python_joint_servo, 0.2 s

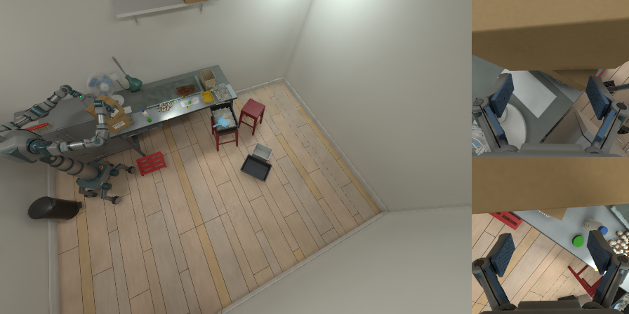R joints 71 64 -44 89 -96 94 -60, 552 -429 1019, 30 20 -94, 95 -20 26, 91. L joints 78 -7 -47 50 79 -79 118, 607 -173 1010, -1 -70 -72, -96 21 -19, 91. Torso joints 320. Base. Camera -205 -1746 2327, 40 4 -92, 21 -98 5
right.servo_j([1.237, 1.123, -0.776, 1.558, -1.675, 1.640, -1.048])
right.gripper.move(0.091)
left.servo_j([1.367, -0.116, -0.821, 0.875, 1.379, -1.386, 2.067])
left.gripper.move(0.091)
torso.move(0.320)
base.move(0.000, 0.000, 0.000)

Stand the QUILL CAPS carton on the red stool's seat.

right.servo_j([1.247, 1.081, -0.784, 1.579, -1.687, 1.644, -0.996])
right.gripper.move(0.089)
left.servo_j([1.373, -0.166, -0.829, 0.847, 1.355, -1.352, 2.086])
left.gripper.move(0.089)
